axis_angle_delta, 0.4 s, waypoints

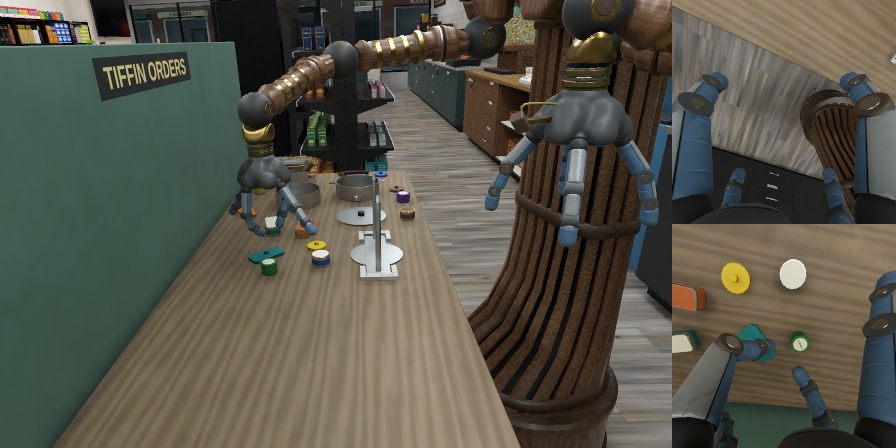R 805 40 114, -1 3 -100, 79 61 0, 42, tips 0 -31 179, 143 0 160, 0 31 179, -143 0 160. L 378 540 278, 0 0 -100, 79 -61 0, 195, tips 0 110 179, 110 0 179, 0 -110 179, -110 0 179. Base. Camera 870 1102 537, -20 -90 -38, -97 23 -5

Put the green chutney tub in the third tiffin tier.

right position: 1.0 4.3 -0.2; rotation: -0.32 -0.13 -0.94 1.6; gripper: 4.2; thumb: 0.0 -0.1 0.0; index: 0.2 0.0 -0.2; middle: 0.0 0.0 0.0; ring: -0.3 0.0 -0.3
left position: 0.0 0.0 -0.1; rotation: -0.87 -0.45 -0.22 0.1
base: 0.0 0.0 0.0
